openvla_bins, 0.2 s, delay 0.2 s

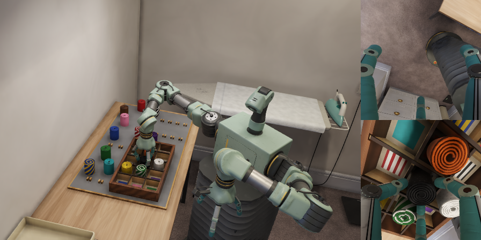R -181 203 1730, -9 84 54, 98 17 -9, 55, tips 0 -35 146, 31 18 147, -31 18 146. L 126 326 1160, -10 84 54, -67 -45 58, 142, tips 0 82 147, 71 -41 147, -71 -41 147. Base. Camera 2014, 10 -83 -54

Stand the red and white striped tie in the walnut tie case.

131 105 113 128 128 128 111 128 128 128 128 128 128 128 128 128 128 128 128 128 128 128 255 128 128 128 128 128 128 128 128 128 128 128 128
